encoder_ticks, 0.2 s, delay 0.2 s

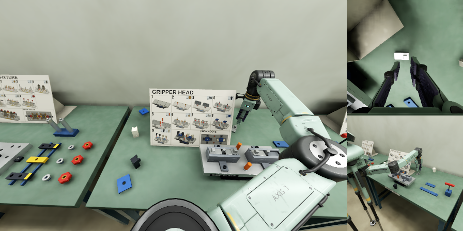R joints 69 99 -86 66 -83 98 -57, 738 -369 83, 0 0 -100, 82 -57 0, 26. Torso joints 619. Base. Head 1 41. Camera 240 2 537, 76 2 -65, 2 -100 0
2837,3177,1072,2803,1101,3158,1397,26,619,0,0,2048,2064,2513

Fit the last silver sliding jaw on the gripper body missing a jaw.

2844,3156,1059,2820,1088,3134,1404,26,619,0,0,2048,2065,2513
